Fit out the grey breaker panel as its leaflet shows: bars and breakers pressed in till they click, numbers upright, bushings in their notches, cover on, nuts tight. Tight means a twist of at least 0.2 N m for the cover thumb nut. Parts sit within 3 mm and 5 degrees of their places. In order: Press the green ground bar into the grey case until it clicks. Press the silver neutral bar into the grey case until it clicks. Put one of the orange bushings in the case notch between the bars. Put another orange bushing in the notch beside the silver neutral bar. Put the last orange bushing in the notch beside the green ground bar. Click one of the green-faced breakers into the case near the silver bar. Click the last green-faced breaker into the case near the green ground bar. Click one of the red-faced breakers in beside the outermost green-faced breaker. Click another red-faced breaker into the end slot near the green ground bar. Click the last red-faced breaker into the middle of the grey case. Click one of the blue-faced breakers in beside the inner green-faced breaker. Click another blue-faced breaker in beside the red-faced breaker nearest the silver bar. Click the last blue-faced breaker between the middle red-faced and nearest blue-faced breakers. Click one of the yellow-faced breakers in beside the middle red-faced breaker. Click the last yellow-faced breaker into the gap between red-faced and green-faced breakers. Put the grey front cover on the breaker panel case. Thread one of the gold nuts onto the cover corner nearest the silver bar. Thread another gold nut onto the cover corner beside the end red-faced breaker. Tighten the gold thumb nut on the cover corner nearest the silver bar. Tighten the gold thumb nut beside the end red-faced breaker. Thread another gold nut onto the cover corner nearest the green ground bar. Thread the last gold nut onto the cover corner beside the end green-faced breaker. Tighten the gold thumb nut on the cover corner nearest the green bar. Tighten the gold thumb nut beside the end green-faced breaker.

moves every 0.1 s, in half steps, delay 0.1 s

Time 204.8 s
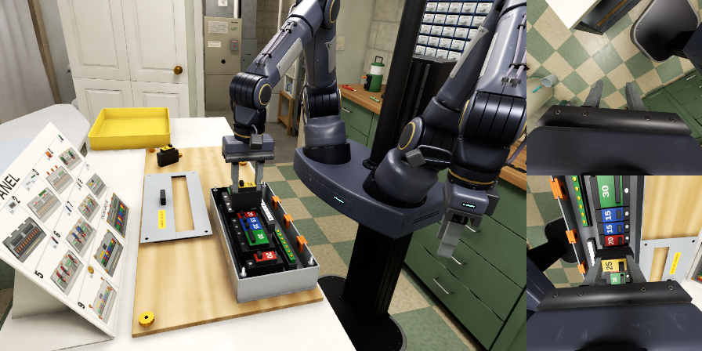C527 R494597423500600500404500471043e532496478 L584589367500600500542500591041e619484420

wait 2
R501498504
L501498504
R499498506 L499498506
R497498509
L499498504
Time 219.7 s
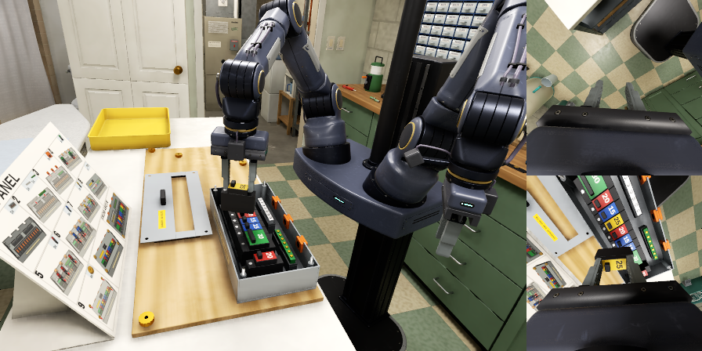C527 R490588409500600501599500486043e510505480 L584589368500600500542500591041e619484420

R559510412498450498500
R551518425498456500500
R533532452498472500500
R513540482500488500500
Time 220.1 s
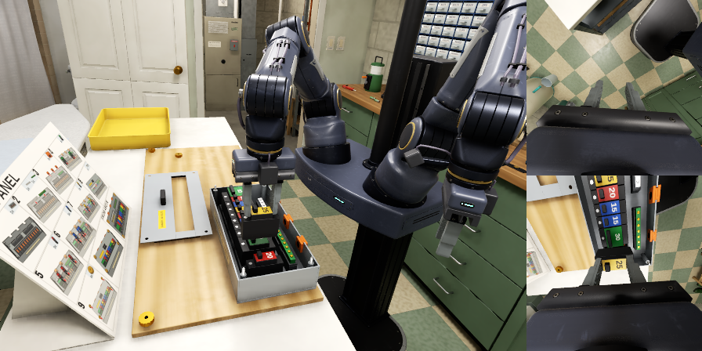C527 R504591388500600501597500526043e515516465 L584589368500600500542500591041e619484420

R502528498
R500514502
R501502504498500500500
R501502504
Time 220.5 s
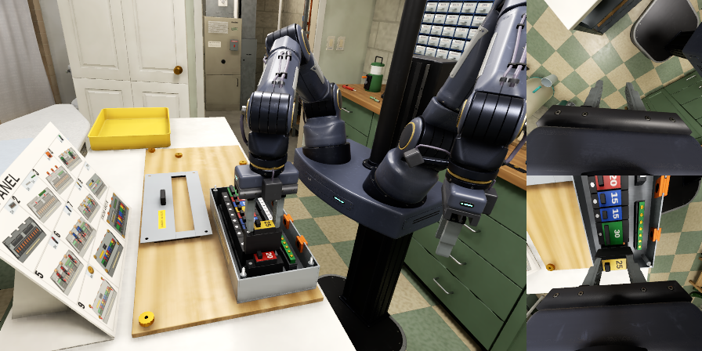C527 R504597386500600501596500528043e515520462 L584589368500600500542500591041e619484420

R501498504
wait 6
R501498504
hold
hold
hold
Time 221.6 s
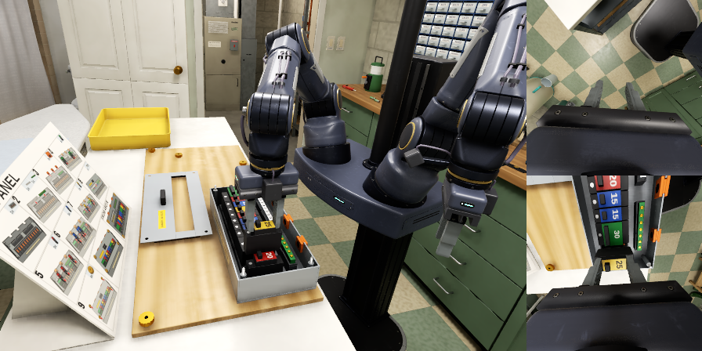C527 R504597387500600500596500528043e515519462 L584589368500600500542500591041e619484420

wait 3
R501500506
R499506506
R499512506
R501514504
R501508504
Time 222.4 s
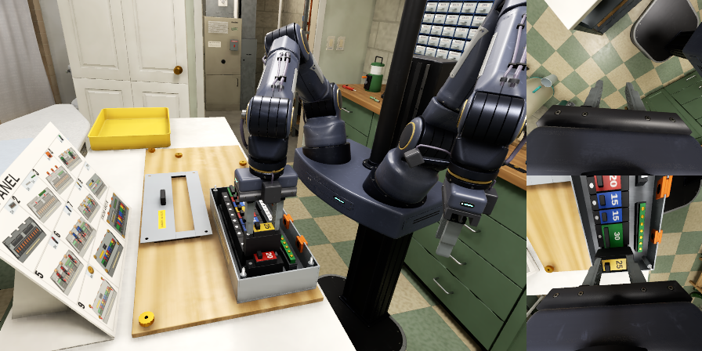C527 R504599387500600500596500528043e515520462 L584589368500600500542500591041e619484420

hold
hold
hold
R500518502
R500540502
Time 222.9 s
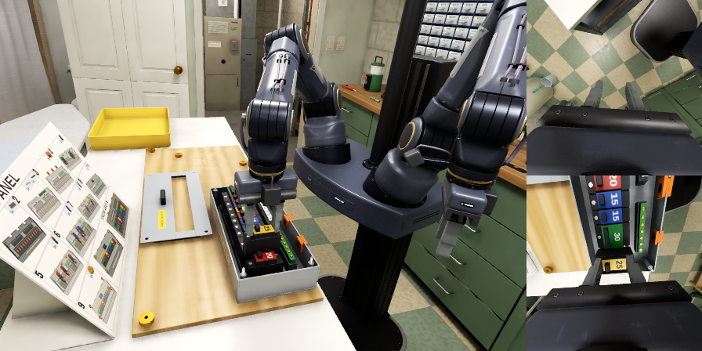C527 R504600387500600500596500528043e514520462 L584589368500600500542500591041e619484420

R501552504
R503548504
R503536504
R501526504
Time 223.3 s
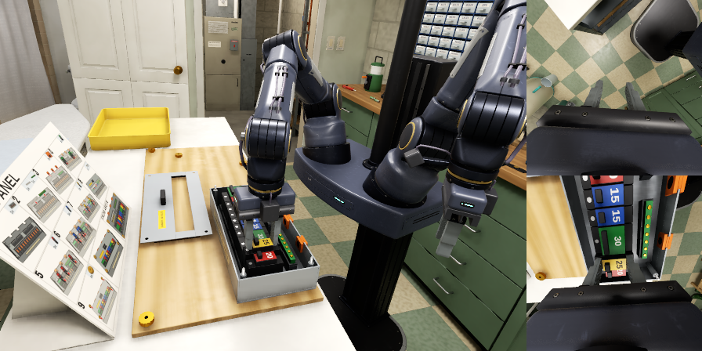C527 R504610387500600500596500528043e513523460 L584589368500600500542500591041e619484420

R499520504
R501520504
R500522502502500502500
R500520502
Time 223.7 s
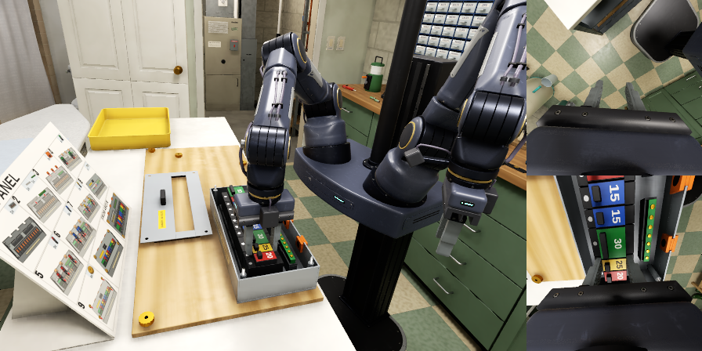C527 R504612387500600500596500528043e513525460 L584589368500600500542500591041e619484420

R501508504
R501494504
R501490504
hold
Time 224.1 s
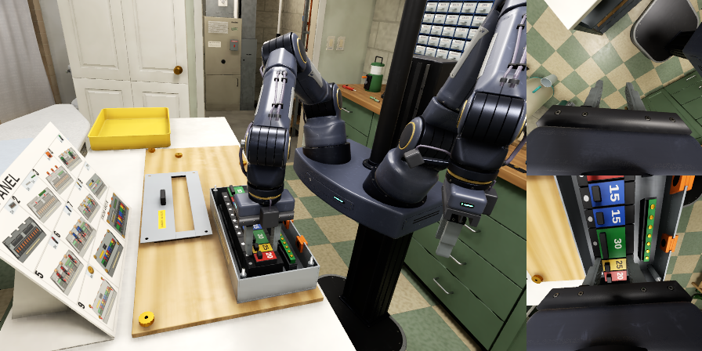C527 R504612387500600500596500528043e513524460 L584589368500600500542500591041e619484420

hold
R503496504500500500500
hold
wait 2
R501498504500500500511
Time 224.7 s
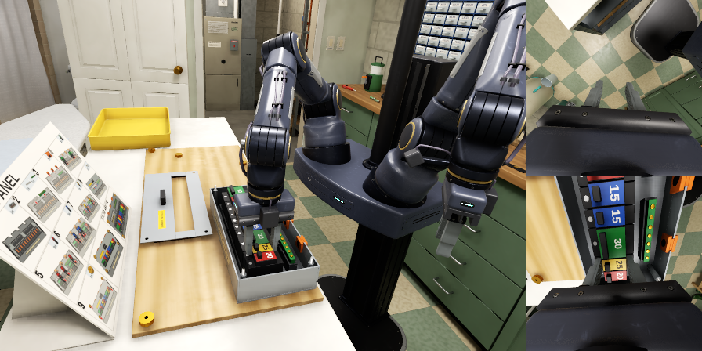C527 R504612387500600500596500528043e513524460 L584589368500600500542500591041e619484420

hold
hold
hold
R501486506
R499454508502500502500
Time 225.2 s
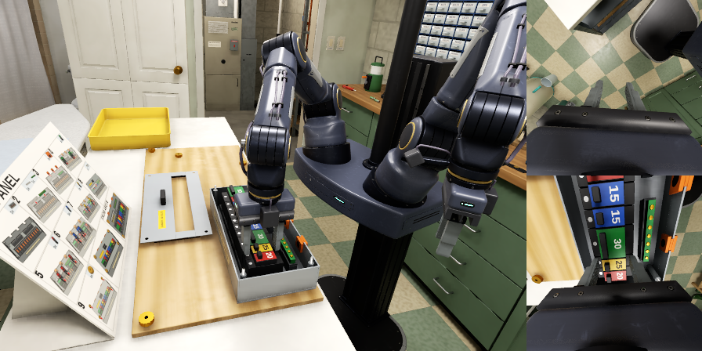C527 R504612388500600500596500528054e513524460 L584589368500600500542500591041e619484420

R496434527
R489444562500504500500
R482464594500508500497
R479474613500508500500
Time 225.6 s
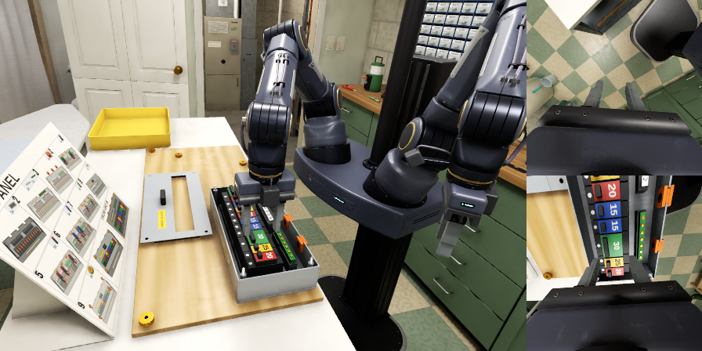C527 R503602394500600501596500527054e513516466 L584589368500600500542500591041e619484420

R478480619500508500500
R478484621500508500500
R477486623502508500495
R477488625502508498500
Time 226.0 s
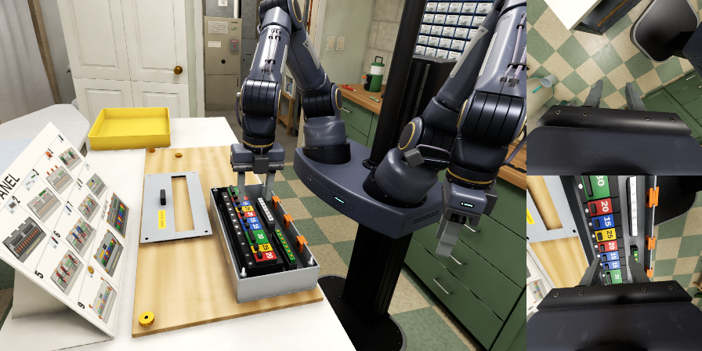C527 R499598418499600500598501521051e510502486 L584589368500600500542500591041e619484420

R477488627500510498500
R477486625500510500500
R477486625502508500496
R479488623502508500500
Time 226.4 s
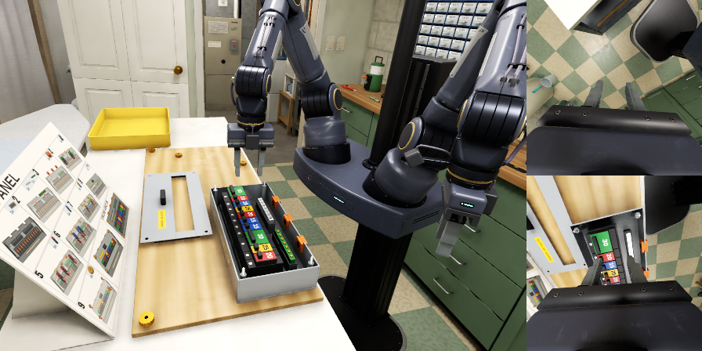C527 R494595444500600500599500515046e511493507 L584589368500600500542500591041e619484420

R479488623502508500500
R479486623500508500500
R477486627500510500500
R479488623502510500500
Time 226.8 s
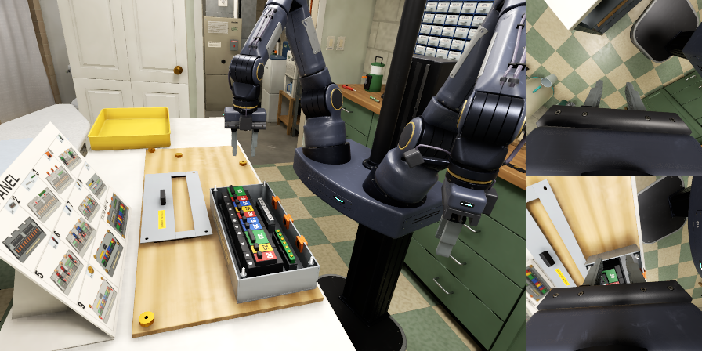C527 R490593470500600500600500509042e518488527 L584589368500600500542500591041e619484420

R479488623502508500500
R478488619502508500500
R480486616500508500500
R483488600500506500500
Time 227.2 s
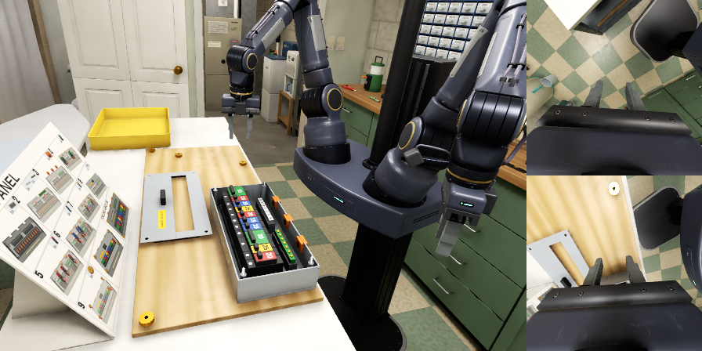C527 R485590496500600500600500502042e529486542 L584589368500600500542500591041e619484420

R489492571502504500500
R494496537
R498498510
hold
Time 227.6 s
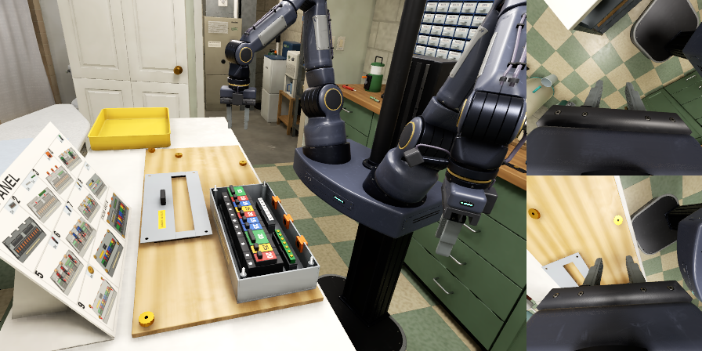C527 R483589511500600500600500499042e537486547 L584589368500600500542500591041e619484420

hold
hold
hold
R500500500
hold
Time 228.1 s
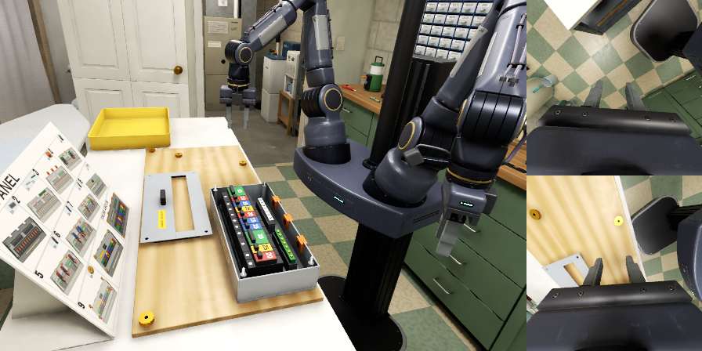C527 R483589511500600500600500499042e536486547 L584589368500600500542500591041e619484420

hold
R502500500
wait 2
B500500492
B500501477
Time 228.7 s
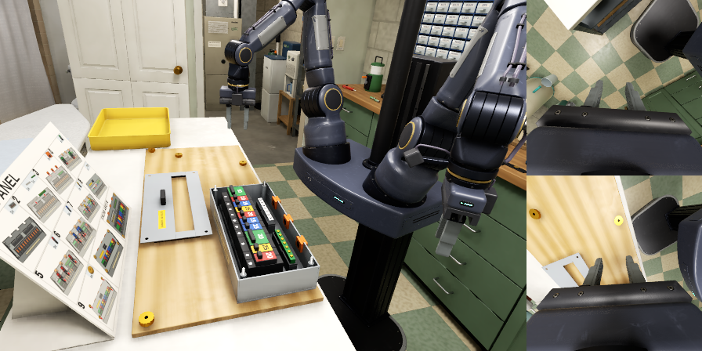C527 R483589511500600500600500499042e536486547 L584589368500600500542500591041e619484420

B499501459
B499501445
B499501438
B499502440
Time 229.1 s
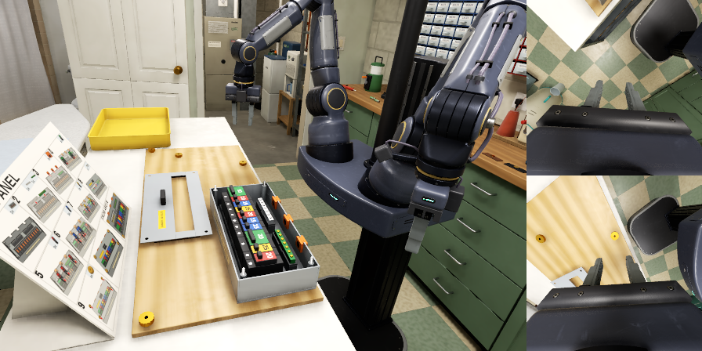C527 R487589525500600500599500486042e543486552 L569589370500600500553500585041e612484417

B499501450
B499501464
B500500482
hold
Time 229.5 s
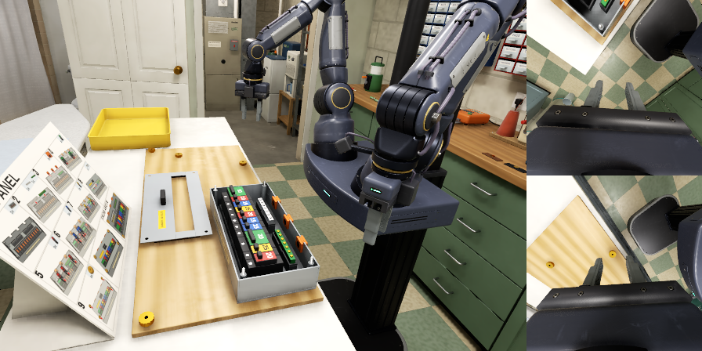C527 R494589538500600500596500473042e554486558 L554589373500600500564500577041e602484414

hold
hold
hold
R469506499500488500500 L474502518500504500500
R435514498500476500500 L445506537500508500500
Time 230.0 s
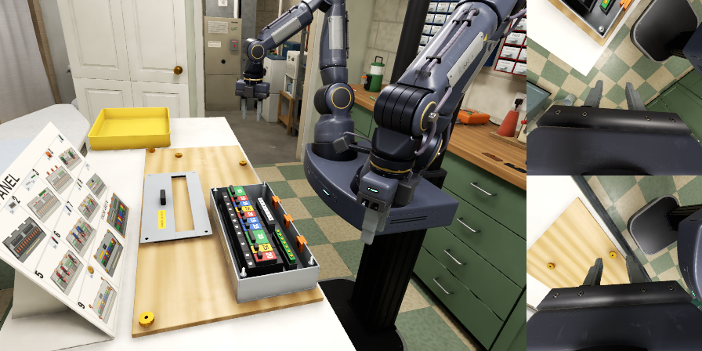C527 R494589538500600500596500473042e554486559 L554589373500600500564500577041e602484414

R406520496500468500500 L423508550500510500500
R392522496500464500500 L412510558500512500497
R382524496500460500500 L404510561500514500500
R380524494498458502500 L405510563500514502500
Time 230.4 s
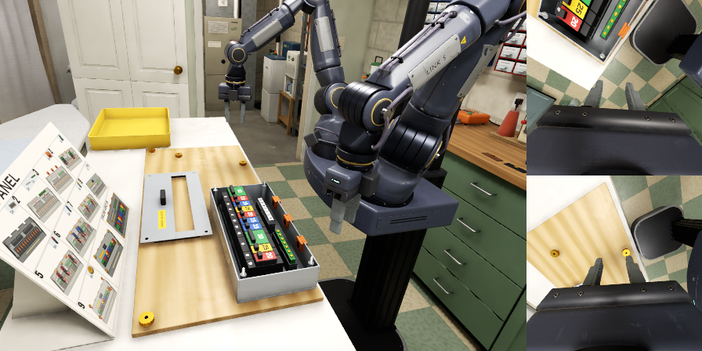C527 R476593537501600500600499494042e537489555 L539591383501600500569500572041e598486406

R380524494498458502500 L405510563500514502500
R382526496500458502500 L405510563500514502500
R386536495500460502500 L405510563500514500500
R390546495498460502500 L403510566500514502496
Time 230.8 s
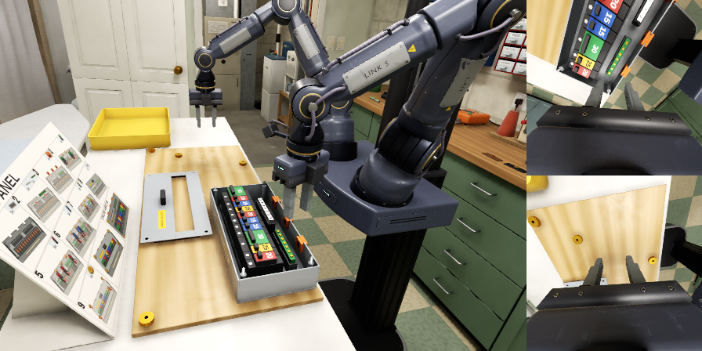C527 R450598537501600500597499525042e515499551 L519593396501600500576500565038e584491394

R406558496498466502500 L403510566500514502500
R425570499500474502500 L403510566500514502500e396546482
R455574499500484502500 L403510564502514500500
R480566499500492502500 L405510563502514500500
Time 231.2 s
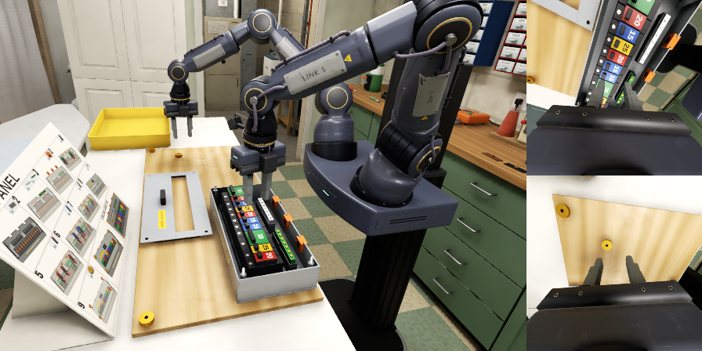C527 R430611536501600500588499548042e498515549 L498595410500600499583500556034e563499388

R494540499 L407510563500514502500
R500516500 L405510563498514502500
R500502500 L405510563500514502500
L403510566500514502500e410558544
